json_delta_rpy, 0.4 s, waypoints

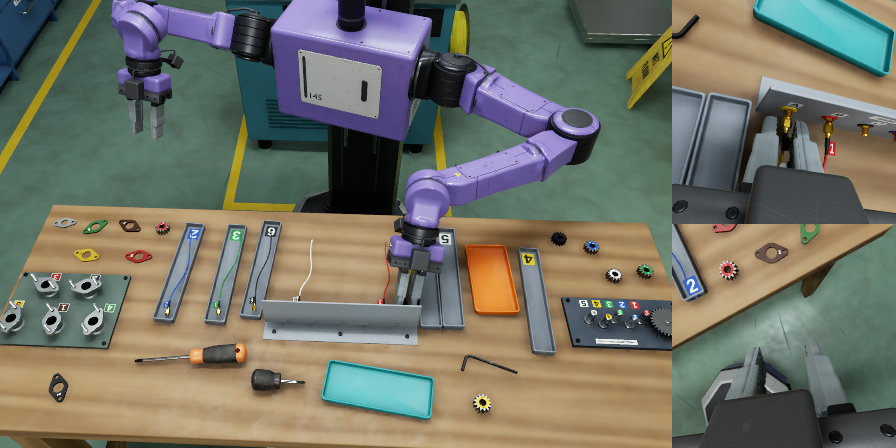R 419 -330 153, 37 0 -93, 0 -100 0, 38. L 575 293 38, 65 6 -76, 29 -94 18, 15. Base. Camera 1128 357 950, -59 -22 -78, -34 94 0

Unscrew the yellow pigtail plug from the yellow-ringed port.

{"right": {"position": {"x": -0.1, "y": -0.2, "z": 0.2}, "rotation": {"roll": 0.0, "pitch": -0.1, "yaw": 0.0}}, "left": {"position": {"x": 2.3, "y": -0.2, "z": 2.1}, "rotation": {"roll": 28.2, "pitch": 7.7, "yaw": 2.3}}, "base": {"forward": -0.1, "left": 0.0, "turn_left": 0.0}}
